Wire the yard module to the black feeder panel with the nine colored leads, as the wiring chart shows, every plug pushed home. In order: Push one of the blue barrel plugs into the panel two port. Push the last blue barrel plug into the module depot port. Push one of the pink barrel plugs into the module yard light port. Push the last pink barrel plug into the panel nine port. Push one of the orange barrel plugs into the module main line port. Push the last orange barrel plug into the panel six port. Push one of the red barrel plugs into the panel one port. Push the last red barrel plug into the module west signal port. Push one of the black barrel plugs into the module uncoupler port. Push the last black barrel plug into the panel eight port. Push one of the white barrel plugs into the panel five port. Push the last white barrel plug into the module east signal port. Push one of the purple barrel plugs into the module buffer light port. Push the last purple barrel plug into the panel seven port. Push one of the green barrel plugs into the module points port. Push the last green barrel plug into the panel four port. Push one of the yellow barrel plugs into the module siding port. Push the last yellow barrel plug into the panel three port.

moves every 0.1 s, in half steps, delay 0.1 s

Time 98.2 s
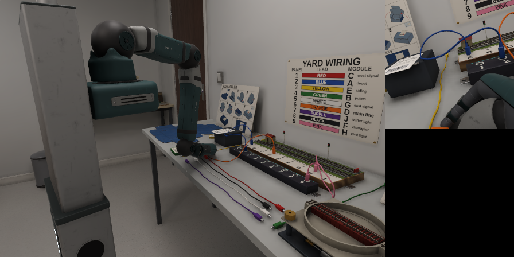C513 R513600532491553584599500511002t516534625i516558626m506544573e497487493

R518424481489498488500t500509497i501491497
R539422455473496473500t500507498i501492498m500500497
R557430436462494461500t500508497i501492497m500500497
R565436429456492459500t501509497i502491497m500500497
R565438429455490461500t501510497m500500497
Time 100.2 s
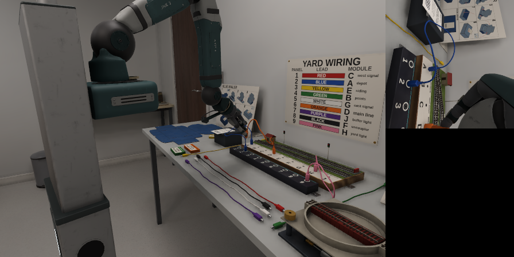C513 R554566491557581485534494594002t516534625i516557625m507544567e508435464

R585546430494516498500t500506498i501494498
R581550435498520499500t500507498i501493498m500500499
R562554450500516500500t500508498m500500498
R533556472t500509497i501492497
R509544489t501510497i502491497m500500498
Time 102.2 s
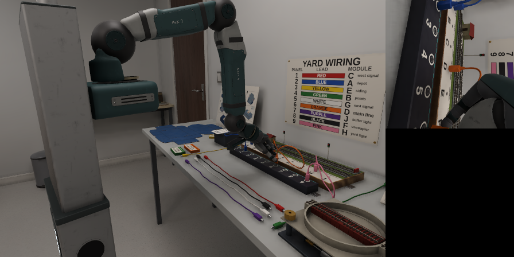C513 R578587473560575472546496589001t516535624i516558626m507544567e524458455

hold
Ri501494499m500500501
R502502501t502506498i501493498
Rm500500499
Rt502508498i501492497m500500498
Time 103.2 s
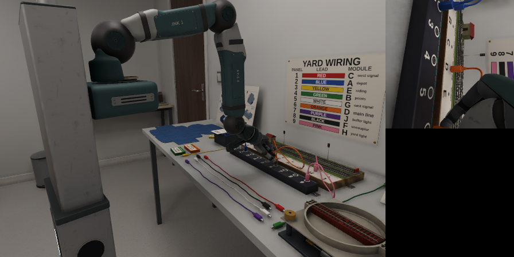C513 R577588473560575473547494588000t515535624i516557626m507545564e525460456

R498508499507502495500m500500499
hold
R500506500
hold
Rt505513496
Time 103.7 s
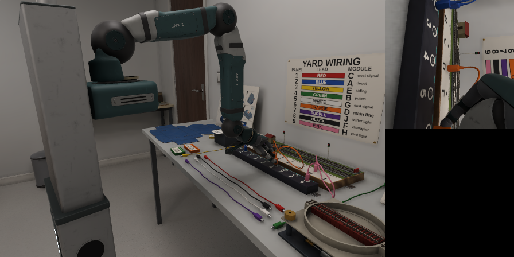C513 R577588473562574475548489587000t514536624i516557626m507545563e525462456

R500506500503502500500t505518494i504480492
R500506500506504499500t505520493i504479491
R500506500504502498500
Ri500477490
Rt506519493i502478491
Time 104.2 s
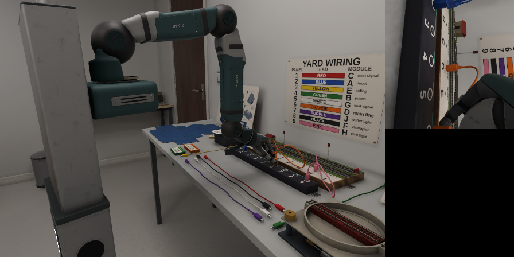C513 R577589473563574477549486586000t514537624i517557626m507545563e525463456

hold
hold
R500506497502502501500
R500508497503502500500t506519493i500477490
R497510497507504498500
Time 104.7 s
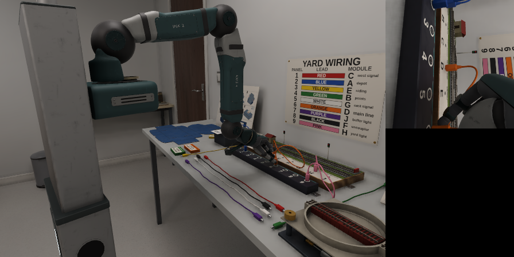C513 R577589473563574477549485586000t515537624i520557626m507545563e525463456

R497512497508504496500
R500514497507504498500t508519492i503479490
R500516497504502498500
R500516497504502498500
R501516498506502499500
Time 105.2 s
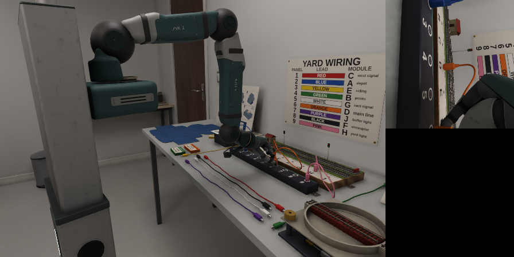C513 R577590472565573479551478583000t514537623i516558626m507545563e526466456

hold
hold
R498510499500500500500
Rt508518493i504479491
hold
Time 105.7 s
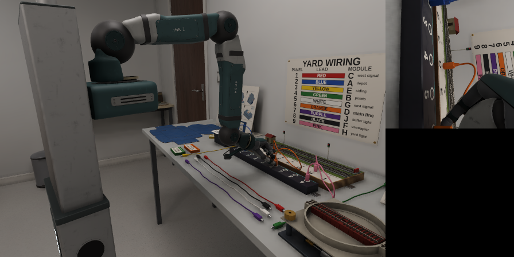C513 R577590472566573480551476582000t515538623i516558626m507545563e526468455

R500508500t505512496i502486495
R500502500t501503499i500496499
R497496500t500498500i500501500
R493492502t500497500i500503500
R485480503500498500500
R468460508500496500500
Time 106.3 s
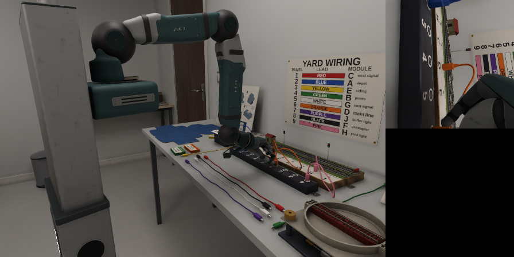C513 R576589473565573480551477583003t514535623i516561626m507545563e526467456

R452440515500494500500
R438422519502492501500t500499500m500500502
R427416523505490504500t501498501m500498506
R421418531511492509500m500499504
R417430538517496517500m500499507
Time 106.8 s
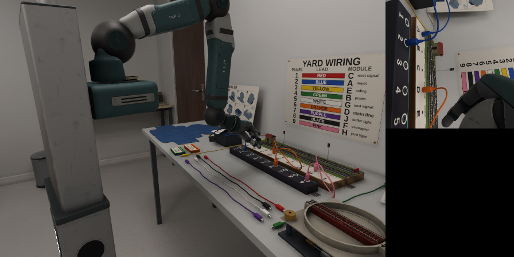C513 R561571478565575486546476585005t515533624i516562626m507544566e520450459

R415450547527504530500t500499500
R416476553534510541500t500499500m499500505
R426502553536516545500
R437522549536520545500m500500502
R447542542535526546500m500500502
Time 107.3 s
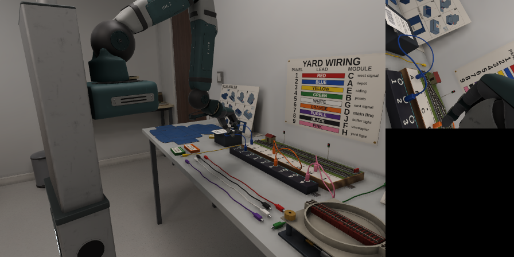C513 R539564490539592505561470573006t515532624i516562626m506543573e508435465

R454556540532528546500
R456562541530528545500
R456564541527530546500
R456564542526530544500
R457560540521528540500
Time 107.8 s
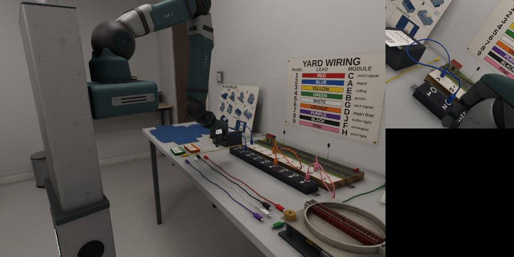C513 R526580502503596526587484547006t515532624i516562626m506543574e507445475

R462550534516522534500
R473536524512516523500
R487516513507508511500
R496504502
hold
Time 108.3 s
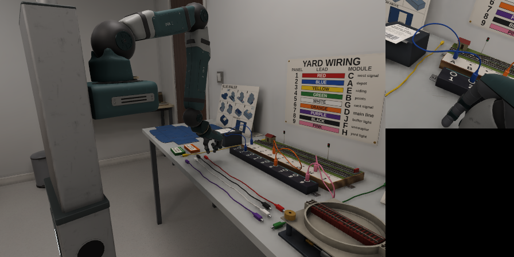C513 R518589508488592537595499532006t515532624i516562626m506543574e504455482

hold
R490512518499496502500
R479524535499490502500
R476532542500488500500
R478532539500488500500
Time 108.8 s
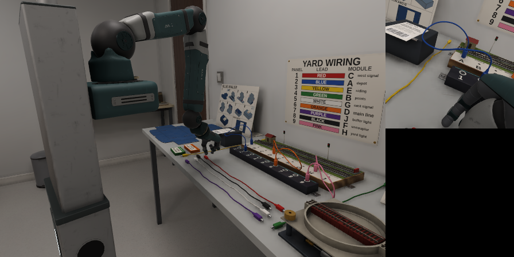C513 R515593513486592536593500536006t515532624i516562626m506543574e503457485

R485532524
R494528508
R497518500
hold
hold
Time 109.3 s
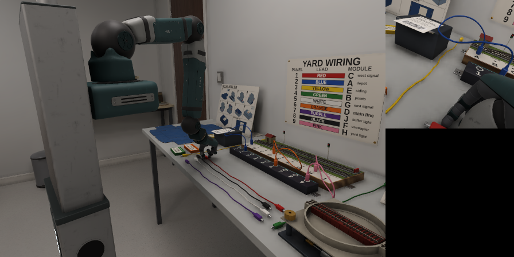C513 R513599517484592536592500540006t515532624i516562626m506543574e501464489

hold
Rt500504501i500494500
hold
R500504500t500505500i501493499
Rt500503499
R502504501m500500499
Ri500497499
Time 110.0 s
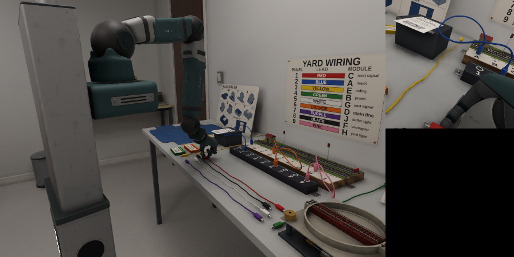C513 R513599517484592536592500540002t516534625i516558626m506543574e500464489

R501504498507506501500m500500498
R501506496519518505500
R499506494529526508500
R501508493537530512500
R499510492542532511500
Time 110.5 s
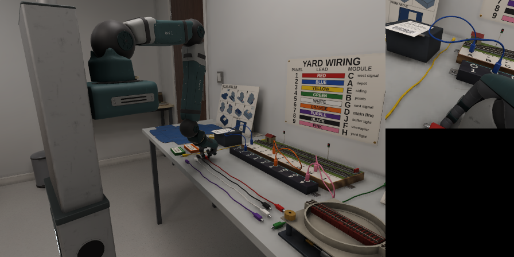C513 R513599517485587548595500530001t516534624i516558626m506544573e501467489

R499510492546530509500
R499510492547526505500
R499512492546520504500
R499510494537514502500
R501506496520508501500
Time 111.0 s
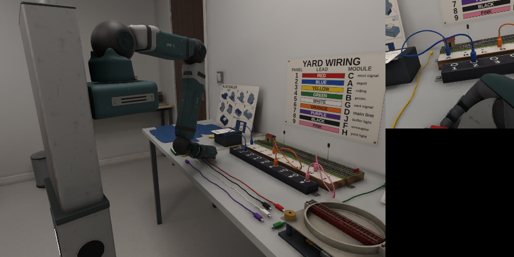C513 R513599516495560580600500507002t516534625i516558626m506544573e502485489

hold
hold
hold
R503464500498500499500t499505499i501496499
R504430501492496494500t499509498i501492498m500500498
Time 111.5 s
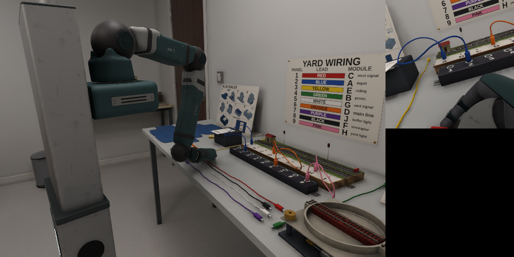C513 R513599516497553585600500503002t516534625i516557626m506544572e502490489

R509430505480488481500t500511497i502490497m500500497
R512450507467478468500m500500497
R515464510459474462500t501509497m500500497
R515470510458472460500t500506498i500493498m500500497
R514472511456470462500t500505498i500494498m500500497
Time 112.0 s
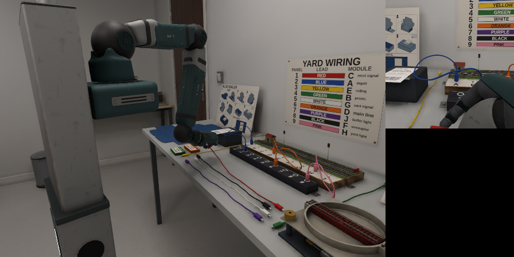C513 R516586517500573568595479522000t515535624i516557626m506544569e503471488

R514474511458468463500
R514476511459468462500
R514480511461466463500t501506499m500500501
R515482510459466464500
R515486510459466464500
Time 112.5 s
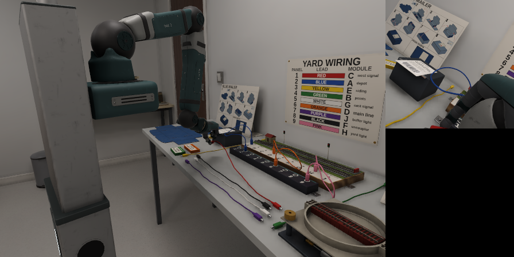C513 R520580519514591538573465558001t515534625i516557626m506544567e501456486

R517488511461464463500
R517492511461464463500
R518494510462464464500
R519498508462462464500
R519498508462462464500
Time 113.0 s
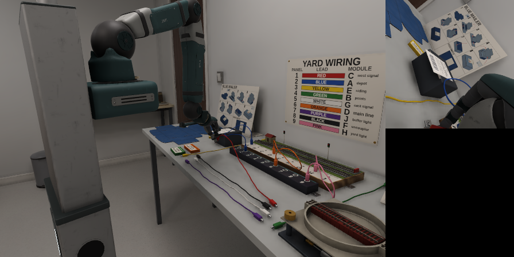C513 R526578520537592513538472588001t515534625i516557626m506544568e498449485

R521500509461462466500
R527504511461462466500
R537510515464466468500
R564520526476480478500
R586530537490496490500t501508498
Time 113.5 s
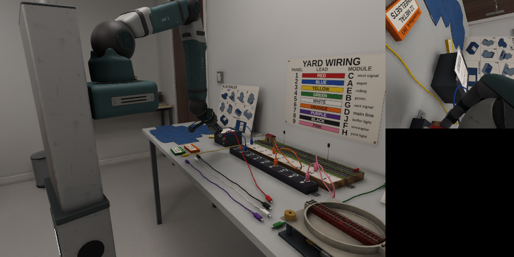C513 R535579523561579501502498600001t516534625i516557626m506544568e498447485

R582526536497504497500i501493498m500500499
R561516526500506500500t501509497m500500498
R534506515t500509497i502490497m500500497
Rt500510497i502489496
Rt500507498i501492497m500501498
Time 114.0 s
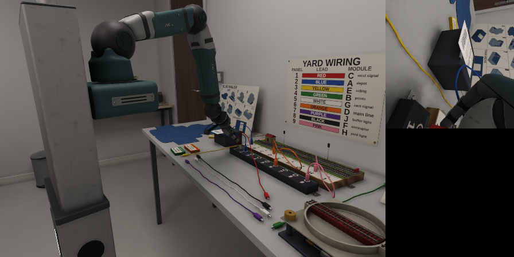C513 R551584530563578497504500600001t516535624i516557626m506544566e503456484

Rt500505499i501494498m500501500
R500500500m500500501
R506504499500498497500m500499502
R512510502497496495500m500499502
R510512500497496495500
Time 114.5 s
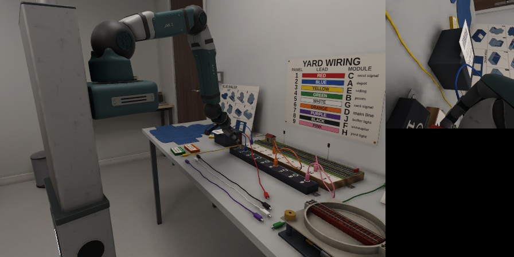C513 R551584530564577497503501600001t515534625i516557626m506544566e503456484

R506512499
R501510498
R500510500
R500508500
R497508500
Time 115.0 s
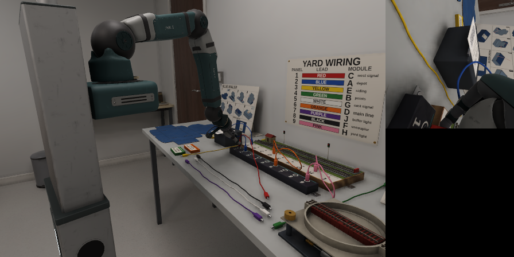C513 R553587530566575497502502600001t515534625i516557626m506544567e504459485

Rt501507498i501493498
R498506499t501508498i501492498
Rt501509497i501491497m500501499
Rt501510497i501490497m500501498
Rt502512497i502488496
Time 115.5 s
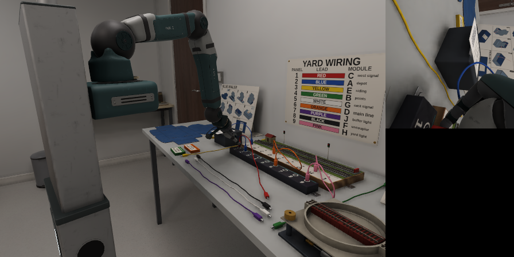C513 R552588530566575498502502600001t514535625i516557626m506544566e504460485

R497504497506502499500t502516495i503484494m500500498
R497506495511506499500m500500498
R497510495513508500500
R498510496512506502500
R498510496507504501500
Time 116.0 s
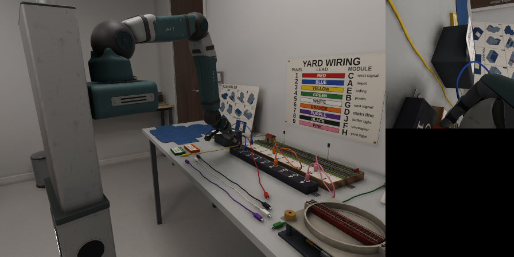C513 R552588530566575501506494600000t513536624i516557626m506545564e504462485

R500508497
hold
hold
R501508496504502501500t504520493i503479491m500500499
R501508496509506502500t504521492i504478490
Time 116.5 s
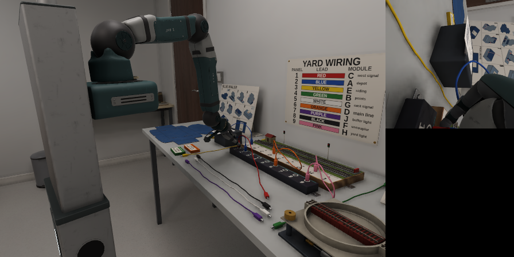C513 R552588529566575502507491599000t513536624i517557626m506545564e505463485

R499508494t504521492i502477490
hold
R501506496500500500500
hold
hold
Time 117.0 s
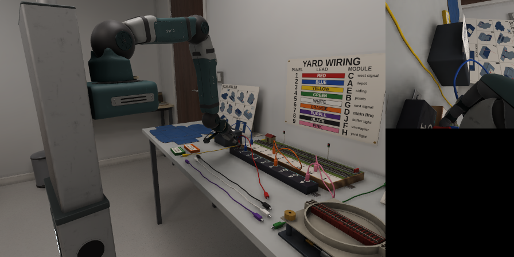C513 R552589529566575504509487599000t512537624i518557626m507545563e505464485

R501508496509504502500
R502512494517508501500
R502514494516508500500
R502516494510506500500
R502518494509506502500
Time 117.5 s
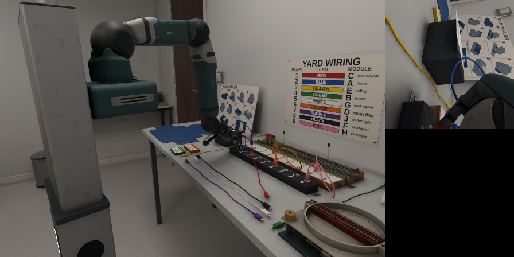C513 R552589529566574508513477596000t511538624i518557626m507545563e506467485

R502518494510506500500
R501516496507504501500
hold
hold
R501504496
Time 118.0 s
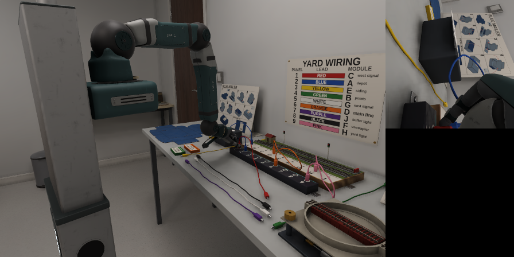C513 R552590529567574512516471594000t510538623i518557626m507545563e506470485

R500498497t506513496i501482493m500500503
R495494496499500502500t505502499i499494497m500499506
R488484496t504495501i498503499m500497509
R471460492500496500500t504494501i498504499m500499504
R450436488500494500500t503495500i499504499m500500502
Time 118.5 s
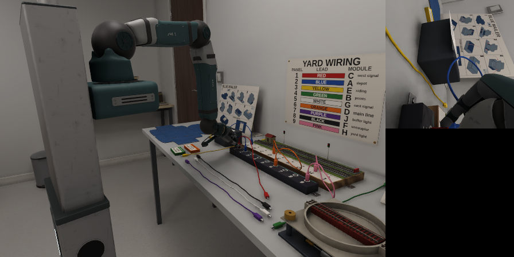C513 R551589528566574511516471594001t513535624i516559626m507543568e506468485

R436418484500492500500t501497500m500500502
R431410474499492502500t500499500i500501500m500500502
R442414448499498502500m500500502
R462428417497506503500t500501500m500500502
R489454393497514503500
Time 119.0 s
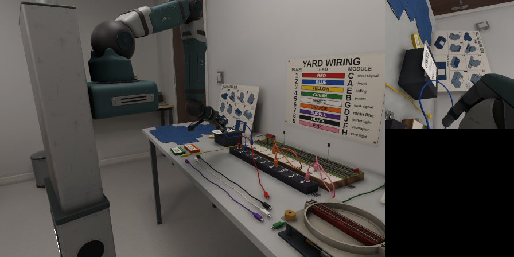C513 R536569522565575514511472595007t515531624i515562625m507543572e499447483

R510478380496522505500m500501502
R524498375497528507500
R530508375495530509500
R534516376494532511500
R537524375493534512500
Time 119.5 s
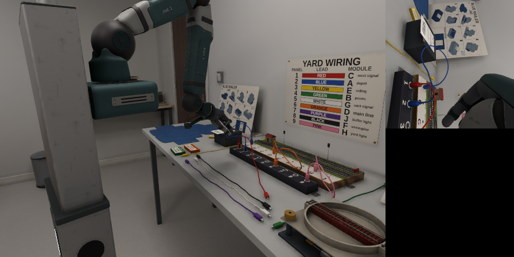C513 R537564489561579498534477591006t515532624i516562625m507544574e506439471

R538530377493534515500
R538532377493536515500
R538534377495536516500
R537534375495538516500
R540532375497538516500
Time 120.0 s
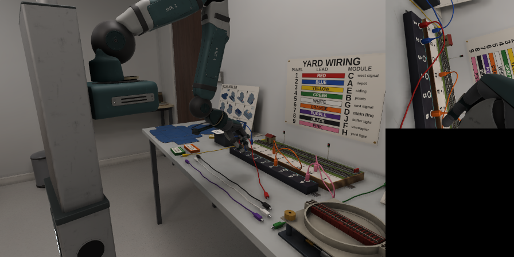C513 R546572457546586477563488577006t515532624i516562625m507544574e519441452

R540534375499538514500
R540538375499536514500
R538540377498534512500
R538542381500532510500
R534544388499530507500
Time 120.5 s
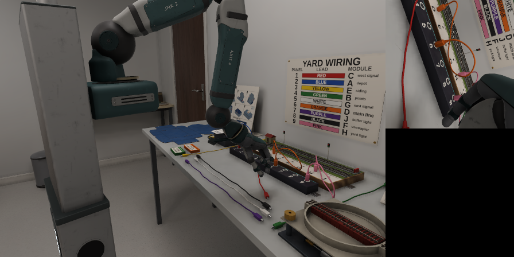C513 R554581430528590465583496556006t515532624i516562625m507544574e526445430

R529538407501524506500
R521528430500518503500
R512514460
R503504484
R501500496
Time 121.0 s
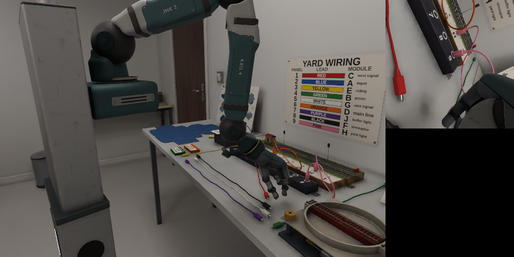C513 R560589409517591461592500539006t515532624i516562625m507544574e528451415

hold
hold
hold
R497500516514512501500
R495502532529524503500
R492502542536532506500
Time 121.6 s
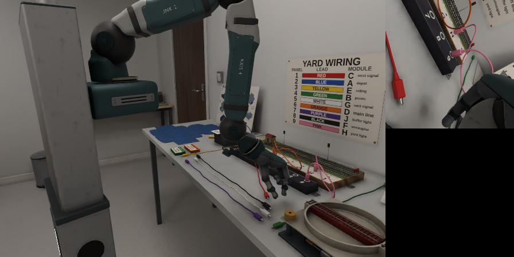C513 R560589410515592464593499536006t515532624i516562625m507544574e528451415

R490504544538534507500
R491504546539536506500
R491506546536536506500
R490518541533532507500
R493530533526526506500
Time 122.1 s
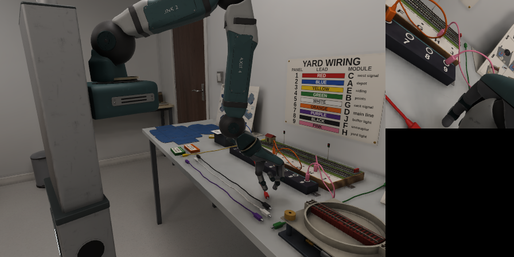C513 R557591424503600496600498502006t515532624i516562625m507544574e528450421

R496538520515516504500
R498540509
R499526502
hold
hold
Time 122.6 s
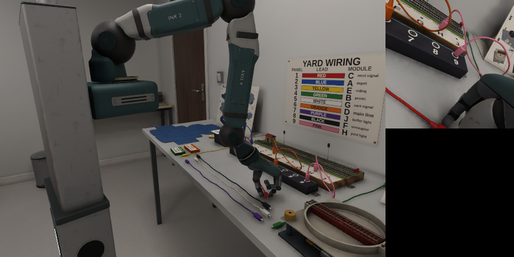C513 R556599428500600506600500492006t515532624i516562625m507544574e531458423

hold
Rt499505500i500496500
hold
Rt500505500
Rt500501500i500499500
R500502500500500500500m500500499
hold
R502502501496492499500m500500498
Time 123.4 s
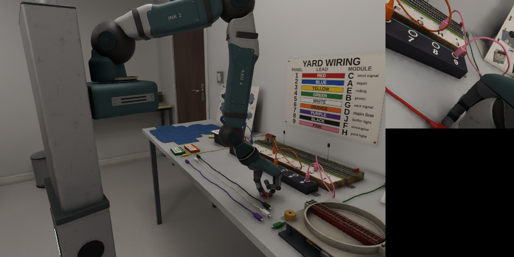C513 R556599428500600505600500492002t515535625i516560626m507544574e531458423

R500502503487480500500
R499502504478470498500
R499502504473462499500
R499504504471458497500
R498504506469458493500
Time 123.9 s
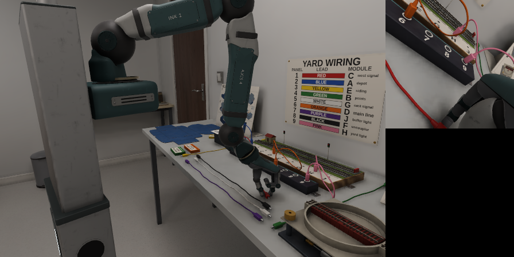C513 R556599428502600492599499512002t516535625i515560626m507544573e530458425

R497504507469458490500
R496506505470458489500
R495506503470460486500
R495506503470462483500
R493508505470462480500
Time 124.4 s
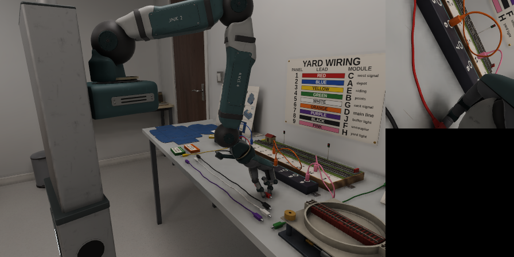C513 R556599428517593469588499547002t515535624i515560626m507544572e531460428

R493508505468464476500
R492508504469466475500
R493510502469470472500
R493510502470472470500
R493510502471476469500
